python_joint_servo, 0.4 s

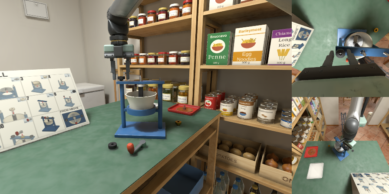R joints 19 44 4 62 -3 75 -149, 657 -195 233, 0 0 -100, -73 -68 0, 42. Torso joints 580. Base. Camera 166 212 292, 65 -73 -22, -75 -66 -2
arm.servo_j([0.339, 0.767, 0.065, 1.078, -0.047, 1.300, -2.600])
arm.gripper.move(0.042)
torso.move(0.580)
base.move(0.000, 0.000, 0.000)

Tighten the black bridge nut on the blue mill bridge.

arm.servo_j([0.346, 0.768, 0.073, 1.077, -0.049, 1.301, -2.638])
arm.gripper.move(0.000)
